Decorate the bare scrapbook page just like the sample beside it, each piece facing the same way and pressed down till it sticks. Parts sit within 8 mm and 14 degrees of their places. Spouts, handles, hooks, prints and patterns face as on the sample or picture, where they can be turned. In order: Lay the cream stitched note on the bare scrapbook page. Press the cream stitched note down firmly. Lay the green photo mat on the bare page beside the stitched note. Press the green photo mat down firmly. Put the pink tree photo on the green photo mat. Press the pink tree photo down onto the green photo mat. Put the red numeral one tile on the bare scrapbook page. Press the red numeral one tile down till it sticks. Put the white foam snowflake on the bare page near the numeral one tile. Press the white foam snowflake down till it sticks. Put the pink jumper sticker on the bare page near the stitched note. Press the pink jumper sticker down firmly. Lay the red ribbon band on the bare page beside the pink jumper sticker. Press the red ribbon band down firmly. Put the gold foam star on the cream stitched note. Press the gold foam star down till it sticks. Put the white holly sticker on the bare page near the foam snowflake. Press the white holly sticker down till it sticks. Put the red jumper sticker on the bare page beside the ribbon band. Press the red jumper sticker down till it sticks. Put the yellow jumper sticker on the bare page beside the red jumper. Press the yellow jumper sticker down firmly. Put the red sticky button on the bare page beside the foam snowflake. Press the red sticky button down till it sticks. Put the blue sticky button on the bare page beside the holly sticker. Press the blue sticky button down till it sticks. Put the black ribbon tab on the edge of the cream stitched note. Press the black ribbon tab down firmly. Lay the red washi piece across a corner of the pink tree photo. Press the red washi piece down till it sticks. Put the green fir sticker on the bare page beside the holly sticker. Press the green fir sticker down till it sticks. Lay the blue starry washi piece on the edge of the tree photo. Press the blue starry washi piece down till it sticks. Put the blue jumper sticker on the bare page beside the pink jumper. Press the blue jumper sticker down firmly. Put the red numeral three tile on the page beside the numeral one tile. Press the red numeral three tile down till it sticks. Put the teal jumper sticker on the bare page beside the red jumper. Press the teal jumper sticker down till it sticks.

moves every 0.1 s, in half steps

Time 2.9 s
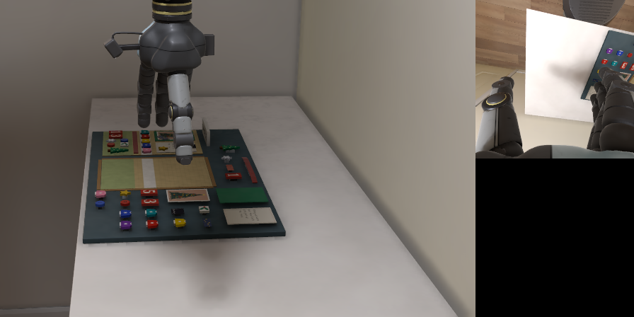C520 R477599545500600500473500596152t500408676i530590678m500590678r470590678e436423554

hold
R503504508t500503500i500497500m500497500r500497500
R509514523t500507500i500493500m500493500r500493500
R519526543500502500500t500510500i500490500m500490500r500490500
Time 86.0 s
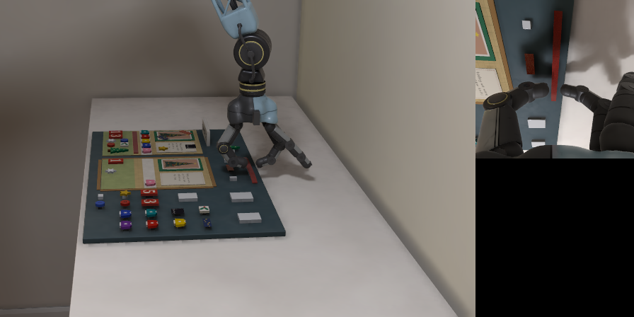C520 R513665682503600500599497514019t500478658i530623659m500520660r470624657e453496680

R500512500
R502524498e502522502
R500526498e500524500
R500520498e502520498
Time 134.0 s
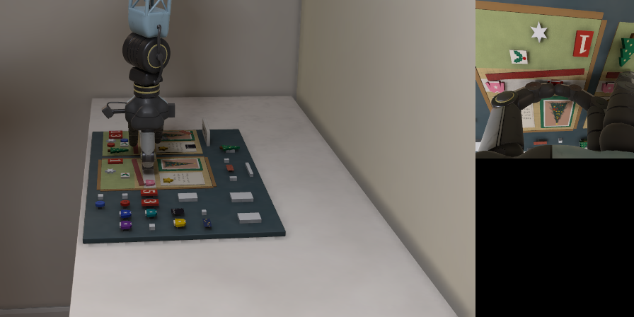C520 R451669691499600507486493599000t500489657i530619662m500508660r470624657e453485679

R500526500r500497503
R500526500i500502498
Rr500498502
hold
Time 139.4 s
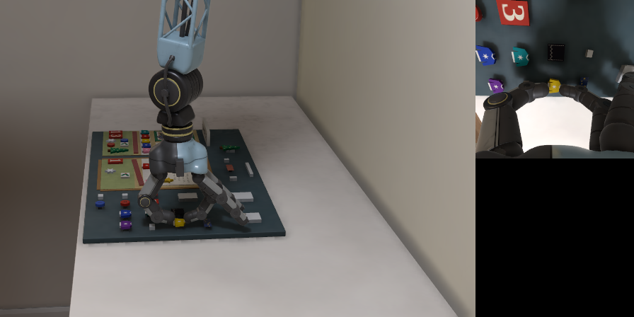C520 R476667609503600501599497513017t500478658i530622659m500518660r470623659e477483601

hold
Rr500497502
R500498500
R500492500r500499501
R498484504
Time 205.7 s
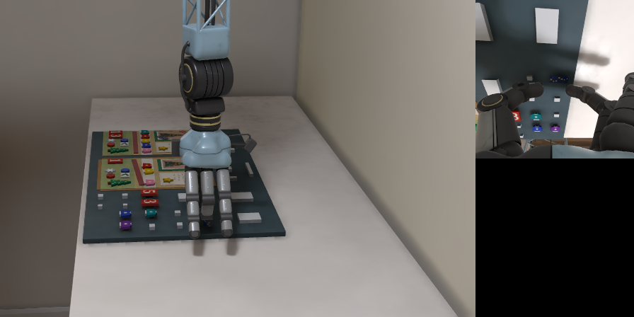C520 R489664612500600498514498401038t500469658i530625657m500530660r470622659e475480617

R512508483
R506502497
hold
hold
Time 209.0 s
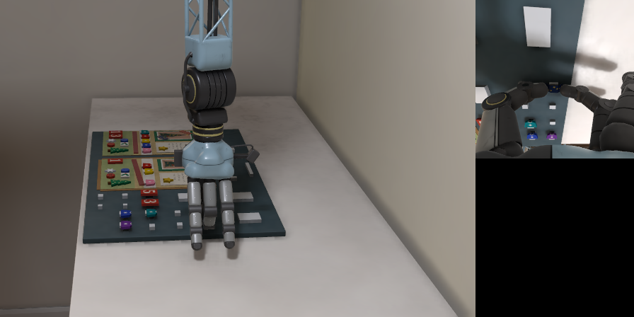C520 R490668611500600497514497401020t500476657i530620660m500519659r470620662e476485618

R496472516498498500500i500495504m500499500
R485472536498490500500
R476480564500482500500i500500501r500499501
R471490589500476500500i500501499
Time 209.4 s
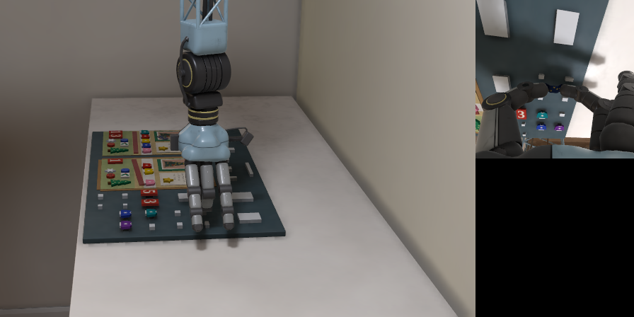C520 R486662621501600497523496403019t500476657i530618663m500519659r470620661e474479624

R466498601500474500500i500502499r500499500
R465500604500474500500i500502498r500502498
R465500601500474500500i500502498r500502498
R463500602500474500500i500502498
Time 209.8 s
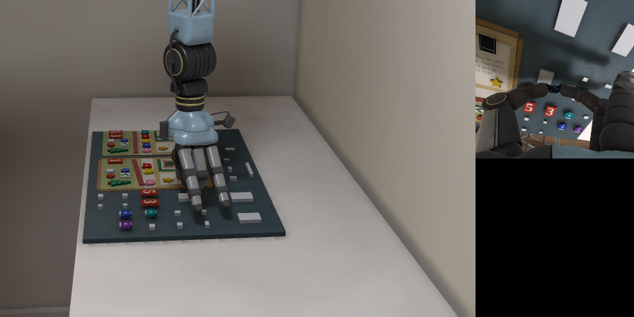C520 R479662643502600497542496409019t500476657i530616664m500519659r470620661e471478639

R465500603500474500500r500501499
R465500603500472500500
R465500603500472502500t500500501i500505495r500501499
R465500603500474500500
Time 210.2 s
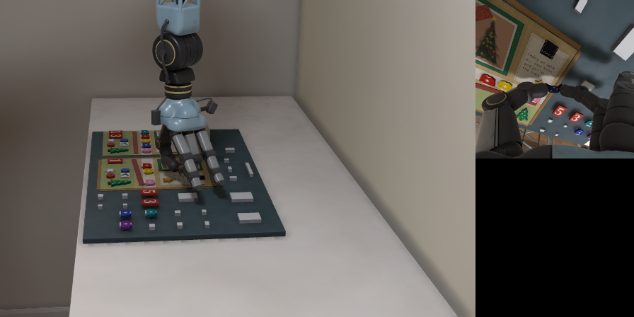C520 R472663663502600497558496419019t500476657i530618662m500519659r470621660e462478662

R465500603500474500500
R468502597500474500500
R471506589500476500500m500500501
R476512566500484500500i500506495r500501500
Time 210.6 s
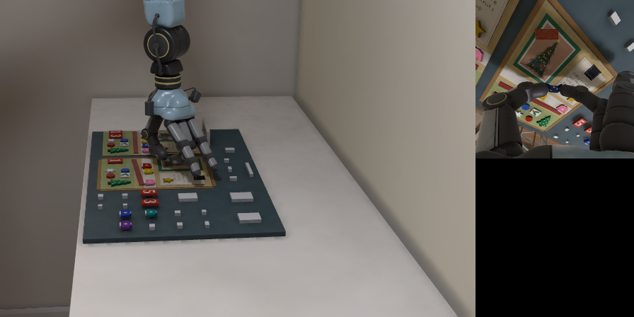C520 R465663684502600497572496431020t500476658i530617663m500519660r470621659e446480685

R487516539502490500500
R496512514t500501500
R502504502
hold
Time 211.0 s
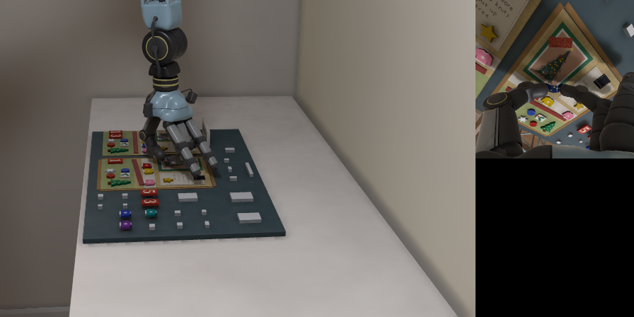C520 R463666690502600498576497435019t500476658i530623659m500519660r470622659e443482689

Rr500500499
hold
R500506498r500500499
R498512500r500501500
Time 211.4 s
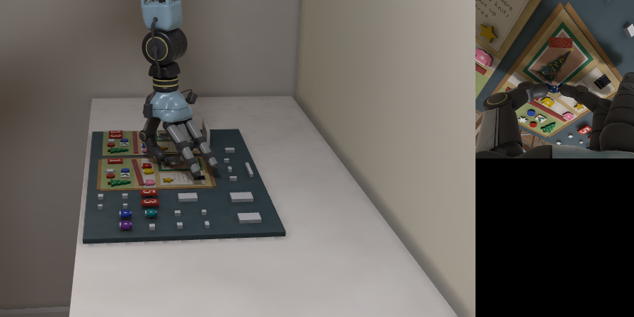C520 R463666690502600498575497434019t500477658i530623659m500519660r470622659e444483689

R498514502
R500510500
R500506500r500500499
Rr500503497
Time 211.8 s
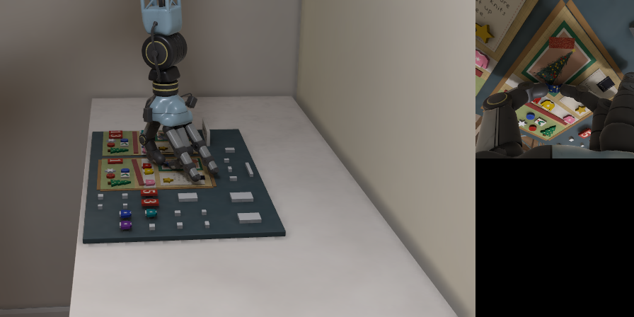C520 R463668690502600498575497434019t500477658i530623659m500519660r470623659e444485689

R500500500t500499500m500501500r500502497
Rt500498500m500502500r500503497
Rr500501498
Rt500496500m500504500r500503497
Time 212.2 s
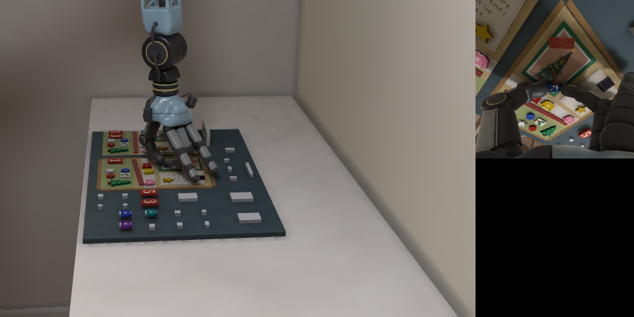C520 R463668690502600498575497434023t500475658i530623659m500521660r470619662e445485689

Rt500493500m500507500r500504496
Rt500493500i500501499m500508500r500507494
Rr500508492
Rr500505496
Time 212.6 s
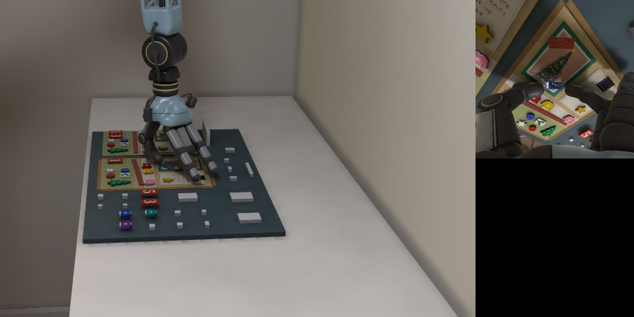C520 R463668690502600498575497434036t500469658i530623659m500528661r470623659e445485689

Rt500499500i500502498r500503497
hold
Ri500503497r500501499
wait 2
R498500502
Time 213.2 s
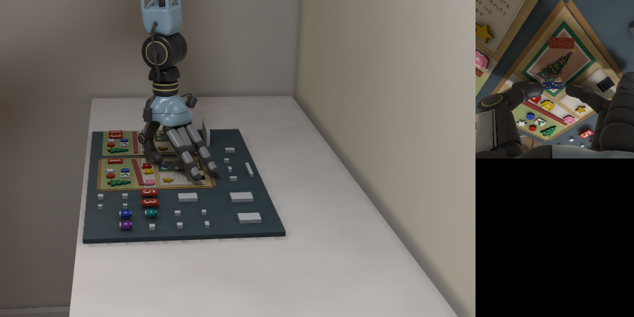C520 R463668690502600498575497434038t500468658i530622659m500529661r470625657e445485689

R496500503
hold
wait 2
R500498498
R500494500498500500500t500502500i500503497m500498500
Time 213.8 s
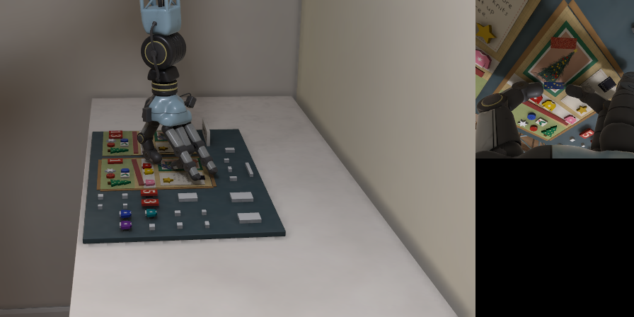C520 R463668690502600498575497434038t500468658i530622659m500529661r470625657e444485689

R500492500498500498500t500506500m500494500
R498492502497500496500
R500492500497500496500i500503497m500494500
R498494502497500496500t500503500m500494500
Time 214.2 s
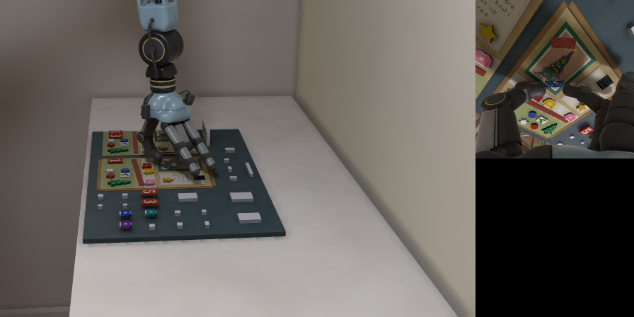C520 R463667690505600496575494435027t500473658i530621660m500524661r470625657e441484692

Rm500494500
Rt500503500m500494500
R500502500t500504500m500494500
R500502500t500504500m500494500
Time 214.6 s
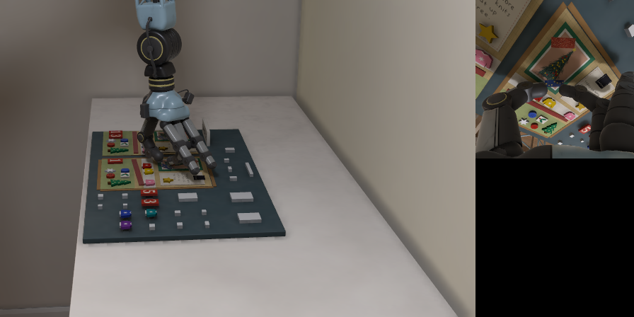C520 R463667690506600495575492435017t500476658i530621660m500516661r470625657e439484694

R500502500t500505499m500494499
R500502500t500505499m500494499
R500504500t500505500m500495500
Rt500504500m500495500
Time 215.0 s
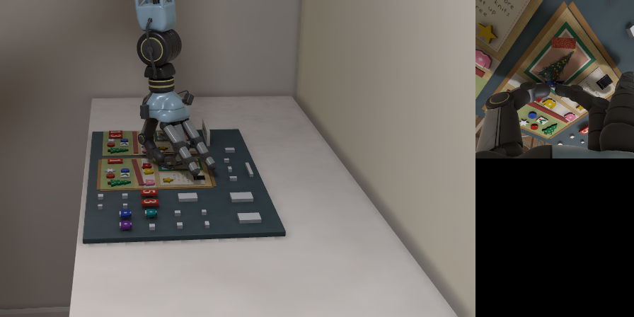C520 R463667691506600495575492435005t500481658i530621660m500510660r470625657e439484694

R500502500t500505500m500497500
R500502500t500505500
R500502498t500505499
R500502498t500505499
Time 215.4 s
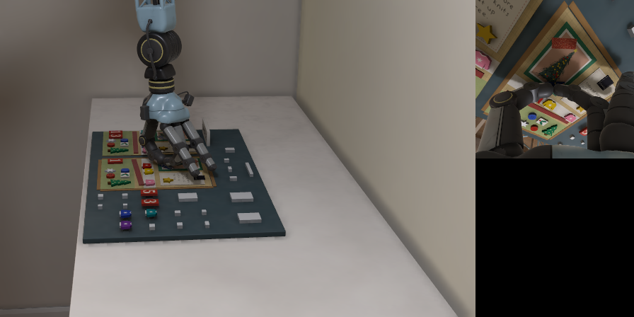C520 R463668691506600495575492435000t500485658i530621660m500507660r470625657e440485694

R500502500t500505499
R500504500t500500499i500503497m500498499r500499501
R498510500t500500499i500502498m500498499r500497502
R498516500r500497503
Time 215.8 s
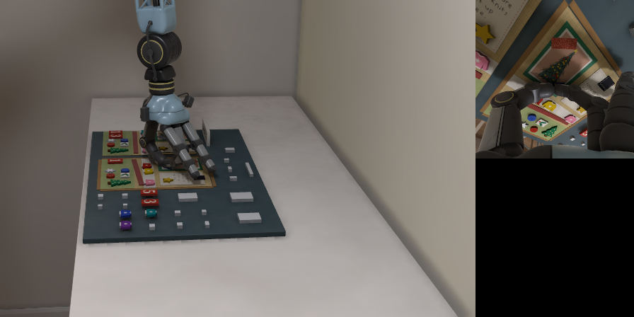C520 R463669691506600495575492435000t500487658i530620661m500508660r470624657e440486694

R498520500r500497502
R500526500
Ri500503497r500499500
R500524498
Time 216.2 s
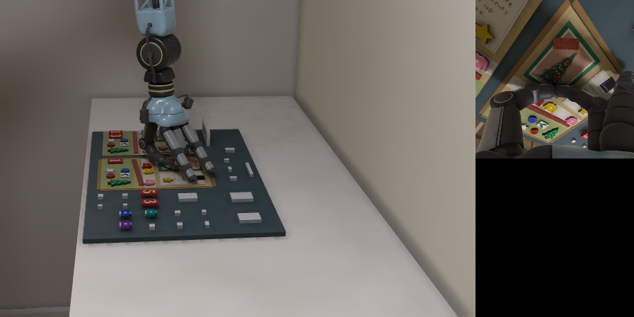C520 R462670691506600495575493435000t500488654i530619662m500508658r470617664e440487693

R500522498498500500500i500503497
R500522498
hold
R500520498r500505496
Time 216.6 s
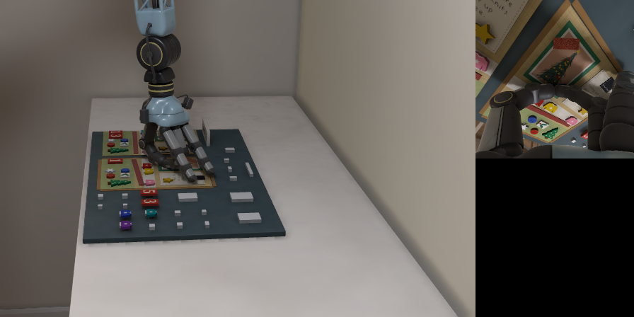C520 R462670691506600495575492435000t500488654i530617664m500508658r470617664e440487694

R500506498t500498503m500500502r500508493
R500490496t500497504i500509492m500503503r500508493
R499474488500496500500t500493503m500509502r500505496
R495464473500492500500t500490502m500512501r500504496
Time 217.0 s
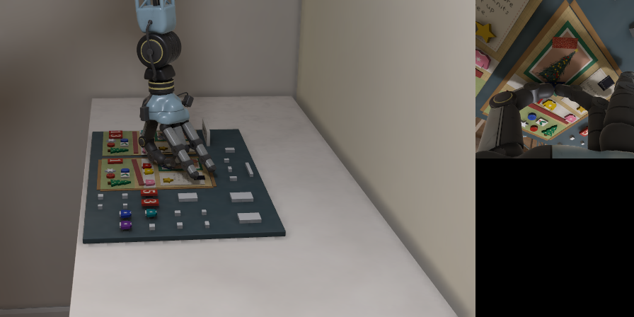C520 R462667690506600495576492436002t500485657i530621660m500511660r470622659e441484692

R493470457500486500500t500489501m500513500r500502498
R489484444500482502500
R489490440500480502500t500495500e560484419
R485494428502476502500e559494415
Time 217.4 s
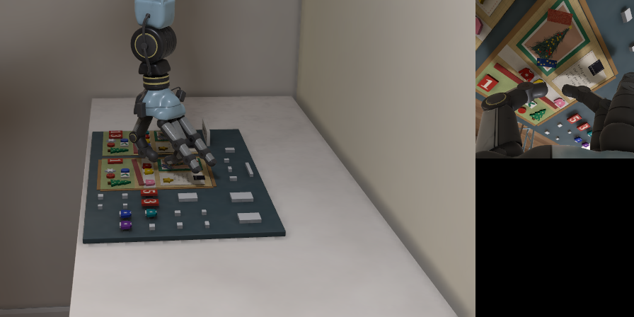C520 R460663679506600495584492446024t500475658i530623658m500523660r470625657e453478677

R483498413502472502500
R480500403502468502500
R480500397502466502500
R479500395502464502500
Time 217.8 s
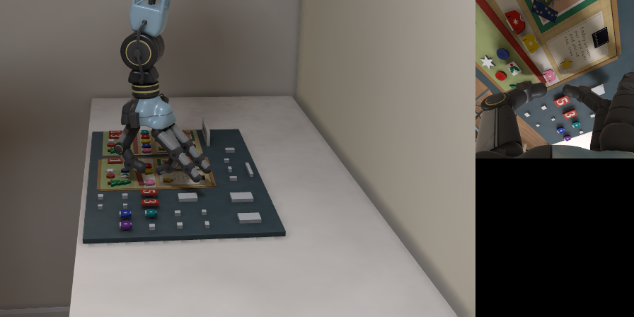C520 R456662659506600498594494467026t500474658i530623658m500524660r470625657e465479655

R479500395502466502500
R479500395500466504500
R479500395500466504500
R480502399500466502500
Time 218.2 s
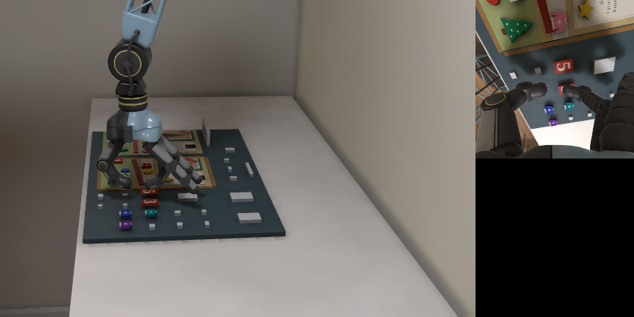C520 R452662636504600499600496494026t500474658i530623658m500524660r470625657e473480634

R482504403500468502500
R486506422500474502500
R490510446500484502500
R494510471500492500500
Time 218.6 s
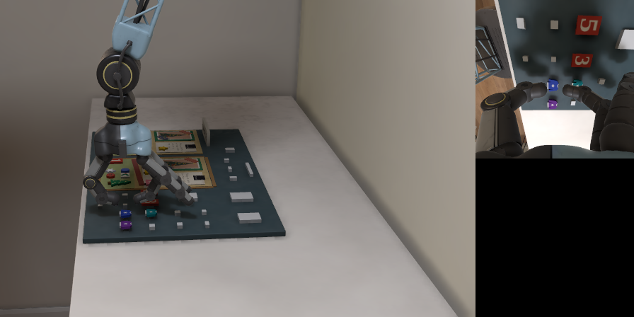C520 R448663619503600501599497513026t500474658i530623658m500524660r470625657e476483620

hold
hold
hold
R500500500
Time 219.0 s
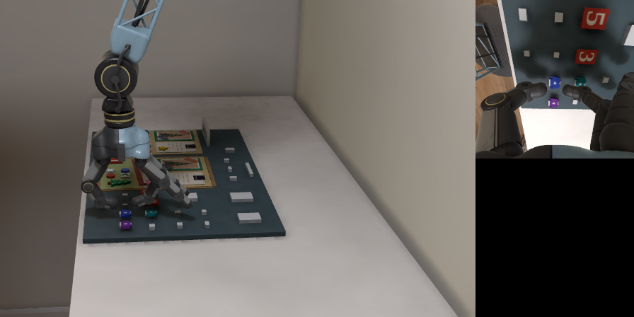C520 R448664618503600501599496515026t500474658i530623658m500524660r470625657e476484619

hold
R500506500
R502514502
R502516502
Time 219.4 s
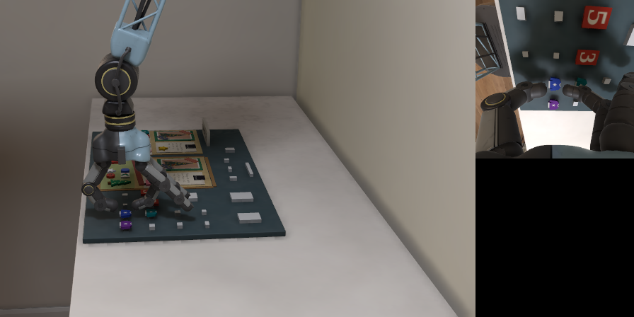C520 R448666618504600501599496514026t500474658i530623658m500524660r470625657e476485619

R500512500
R498508500
hold
R500500500
Rt500503500i500502498m500498500
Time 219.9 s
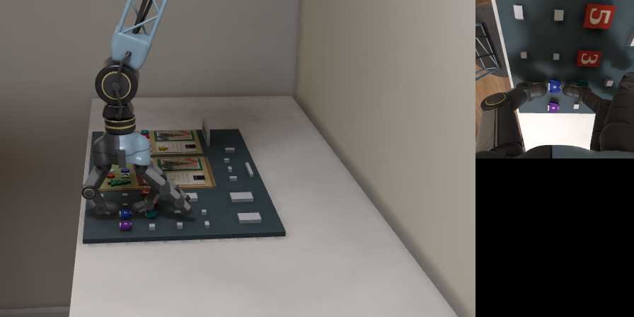C520 R448667618503600500599496514026t500474658i530623658m500524660r470625657e476487619

Rt500506500m500495500
Rm500495500
Rt500504500i500502498m500495500
Rt500503500m500495500
